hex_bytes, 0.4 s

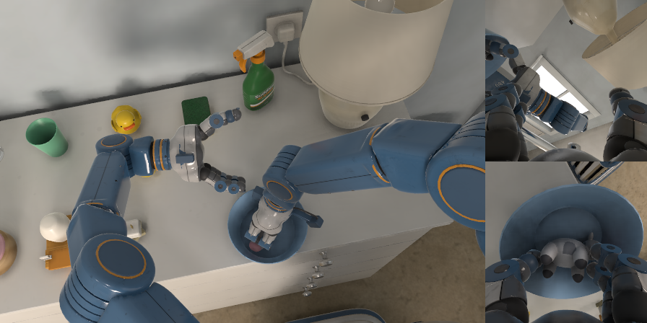R 10 843 256, -14 99 -4, -48 -11 -87, 58, tips 0 -41 116, 15 40 117, -16 40 117. L -58 713 351, 100 2 4, -2 -64 77, 112, tips 0 68 116, 15 -66 118, -15 -67 117. Camera 898, -5 91 42, 100 6 0

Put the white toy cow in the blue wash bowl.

8008007E6800800800754800800800800800800800800800800800800800800800061800800800800800800800800800
